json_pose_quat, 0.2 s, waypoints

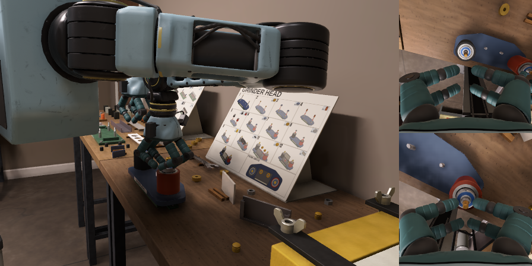R 272 -94 90, 0 0 -100, 27 -96 0, 19, tips 19 -17 109, 19 18 109, -19 10 106, -19 -10 106. L 320 97 167, 0 0 -100, 2 -100 0, 16, tips 19 16 109, 19 -16 109, -19 -16 109, -19 16 109. Base. Camera -129 -654 334, 66 72 -21, 74 -67 3
{"right": {"position": [0.272, -0.094, 0.090], "rotation": [0.001, -0.990, -0.138, -0.001], "gripper": 0.019, "thumb": [0.019, -0.017, 0.109], "index": [0.019, 0.018, 0.109], "middle": [-0.019, 0.010, 0.106], "ring": [-0.019, -0.010, 0.106]}, "left": {"position": [0.320, 0.097, 0.167], "rotation": [0.000, -1.000, -0.008, -0.001], "gripper": 0.016, "thumb": [0.019, 0.016, 0.109], "index": [0.019, -0.016, 0.109], "middle": [-0.019, -0.016, 0.109], "ring": [-0.019, 0.016, 0.109]}, "base": [0.000, 0.000, 0.000]}

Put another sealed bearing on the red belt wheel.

{"right": {"position": [0.272, -0.094, 0.087], "rotation": [-0.003, -0.990, -0.138, -0.002], "gripper": 0.005, "thumb": [0.019, -0.012, 0.106], "index": [0.019, 0.010, 0.104]}, "left": {"position": [0.320, 0.096, 0.166], "rotation": [-0.001, -1.000, -0.003, -0.001], "index": [0.019, -0.016, 0.110], "middle": [-0.019, -0.015, 0.109]}}
